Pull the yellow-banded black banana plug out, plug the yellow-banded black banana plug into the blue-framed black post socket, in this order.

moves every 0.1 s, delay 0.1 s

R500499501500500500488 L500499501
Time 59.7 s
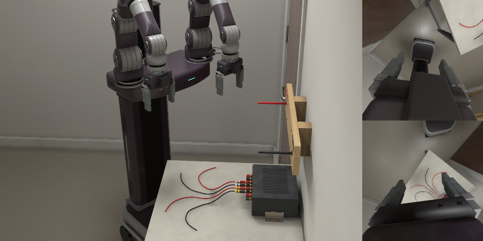C528 R468707661500600500579500561094e444616717 L537716709500600499421500439094e519620763

R506503495499506499500
R517510486498515497488
R528518477498525495500
R536523470498534492488
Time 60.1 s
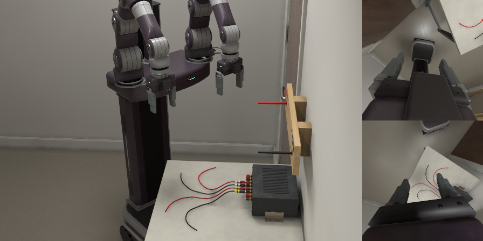C528 R473710657502600498587499549070e446617714 L537716709500600499421500439094e519620763

R539526466498540490500
R540527465498541489487
R540527466499541488500
R540528466500541488488
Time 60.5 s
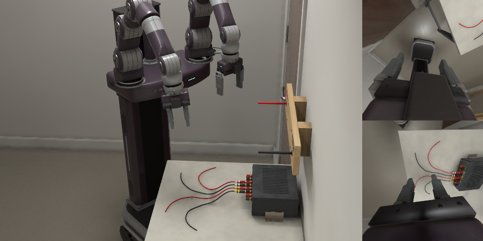C528 R488722642512599492599487496045e454626701 L537716709500600499421500439094e519620763

R539529466502542487500
R539530466503541486488
R539530466503540485500
R539531467504540484489
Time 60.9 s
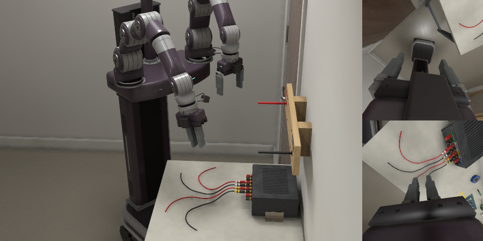C528 R504734627523596486576473441021e462639689 L537716709500600499421500439094e519620764

R538532469506540484500
R537534469507539483500
R534534472507536483500
R529532477507532484500
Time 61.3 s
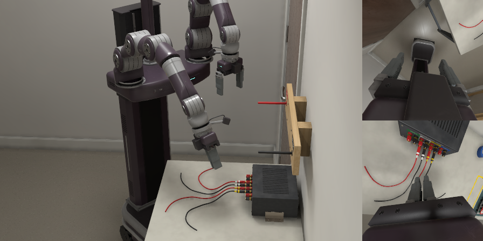C528 R518748613533592479527469409010e469657679 L537716709500600499421500439094e519620764

R523527483506526487500
R517521489504519490500
R510513494502511494500
R504505498501505497500
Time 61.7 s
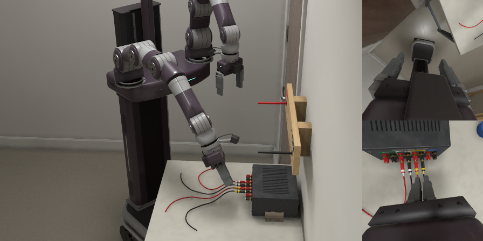C528 R527759606540588474490476404010e473673674 L537716709500600500421500439094e519620764

hold
hold
hold
hold
R499498502
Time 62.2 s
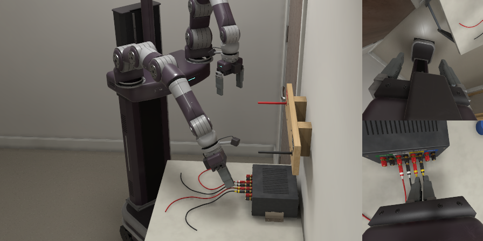C528 R527760606540587473488476404010e473675674 L537716709500600500421500439094e519620764

hold
hold
R500499500
R501505498499500499500
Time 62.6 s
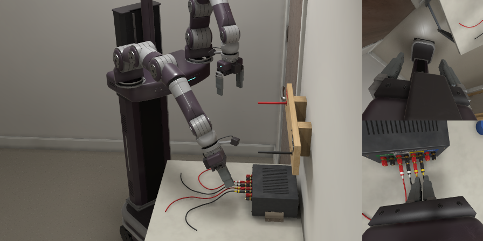C528 R527760606540587473488476404010e473675674 L537716709500600500421500439094e519620764

R501512495
R502514496
R503510497
R504507498
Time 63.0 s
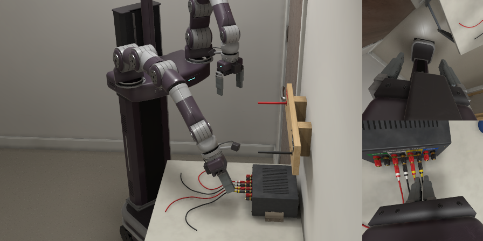C528 R528765604541587473488476404010e474680673 L537716709500600500421500439094e519620764

R503505499
R502502500
hold
hold
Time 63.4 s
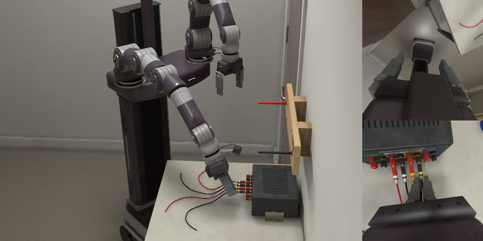C528 R529767603541587473487476404010e474684673 L537716709500600500421500439094e519620764

hold
R499500502499500500490
hold
R500499501
hold
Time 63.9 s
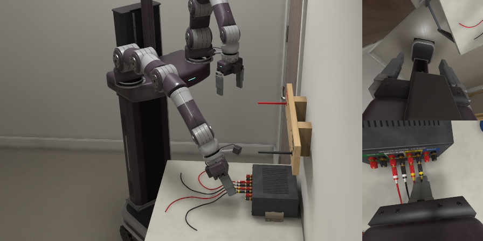C528 R529767603541587472487475404004e474684673 L537716709500600500421500439094e519620764

R498499501
R495499502
R492499503
R489499503
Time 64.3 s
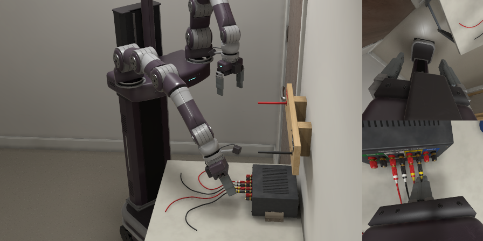C528 R529767603542586472487475404004e474684673 L537716709500600500421500439094e519620764

R486499503
R485499503
R487499503
R491499502
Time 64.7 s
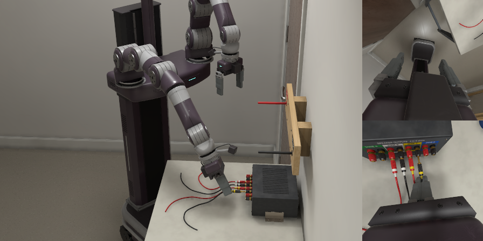C528 R525767604541587472487475404004e472681673 L537716709500600499421500439094e519620764

R495499501
R498500501 L501500501
hold
hold
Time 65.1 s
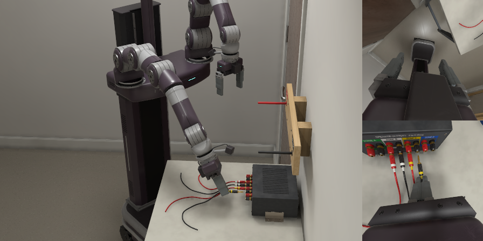C528 R523767604541587472488475404004e471679672 L537716709500600500421500439094e519620764

hold
R499498493493500500500
R499497484487501501500
R499497481485501501500
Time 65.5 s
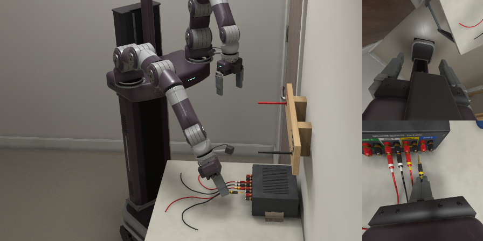C528 R523767602541585467488469406004e471679672 L537716709500600500421500439094e519620764

R499498483486500501500
R499498487489500501500
R499497491492500501500 L500499502
R499498496
